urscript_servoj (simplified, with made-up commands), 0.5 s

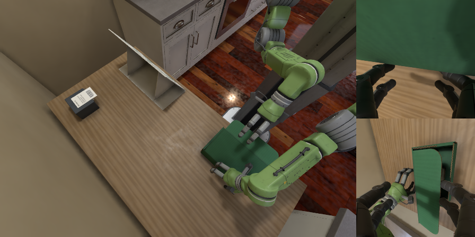R joints -40 -50 70 98 14 -107 -107, 419 -29 1043, 58 4 -82, -82 7 -57, 90, tips 18 -53 147, 18 53 146, -18 54 147, -18 -53 146. L joints -12 16 44 23 46 -96 -54, 575 19 857, -1 -30 -96, 3 95 -30, 76, tips 18 46 147, 18 -46 146, -18 -46 147, -18 46 147. Torso joints 803. Base. Camera 766 -95 1625, -31 -27 -91, -70 72 2
right: servoj([-0.6923, -0.8720, 1.2264, 1.7097, 0.2499, -1.8731, -1.8752])
right: rq_move(74)
right: set_thumb([0.018, -0.053, 0.147])
right: set_index([0.018, 0.053, 0.146])
right: set_middle([-0.018, 0.054, 0.147])
right: set_ring([-0.018, -0.053, 0.146])
left: servoj([-0.2073, 0.2742, 0.7659, 0.4010, 0.8063, -1.6707, -0.9353])
left: rq_move(101)
left: set_thumb([0.018, 0.046, 0.147])
left: set_index([0.018, -0.046, 0.146])
left: set_middle([-0.018, -0.046, 0.147])
left: set_ring([-0.018, 0.046, 0.147])
set_torso([0.803])
set_base([0.000, 0.000, 0.0000])

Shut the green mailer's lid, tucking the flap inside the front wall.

right: servoj([-0.7034, -0.8798, 1.2282, 1.7168, 0.2456, -1.8778, -1.8646])
right: rq_move(75)
right: set_thumb([0.018, -0.052, 0.146])
right: set_index([0.018, 0.052, 0.146])
right: set_middle([-0.018, 0.052, 0.147])
left: servoj([-0.2069, 0.2684, 0.7729, 0.4033, 0.8080, -1.6750, -0.9333])
set_base([0.000, 0.000, -0.0001])
